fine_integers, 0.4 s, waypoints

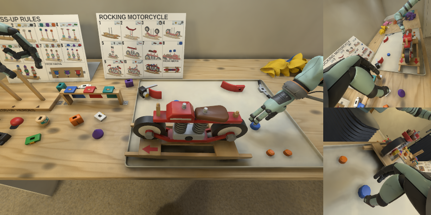R 531 -358 55, 0 0 -100, -26 96 0, 45, tips 13 11 104, 20 68 105, 5 68 105. L 499 298 286, -24 -24 -94, -71 71 0, 22, tips 13 -15 104, 12 -63 105, 6 -36 62. Base. Head 0 31. Camera 245 0 449, 66 0 -76, 0 -100 0
53070,-35763,5459,4170,-31101,-25,4462,1296,1092,10428,1993,6804,10526,516,6823,10516,49929,29806,28577,10740,-25962,1896,2230,1266,-1498,10428,1250,-6330,10543,559,-3647,6222,0,0,0,33,5389

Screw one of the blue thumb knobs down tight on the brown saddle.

53188,-35878,1880,4462,-31104,-49,4503,1306,1165,10458,2014,6840,10563,518,6812,10517,49957,29804,28562,10730,-25950,1916,2272,1270,-1493,10429,1279,-6403,10538,560,-3650,6233,7,16,-2,28,5389
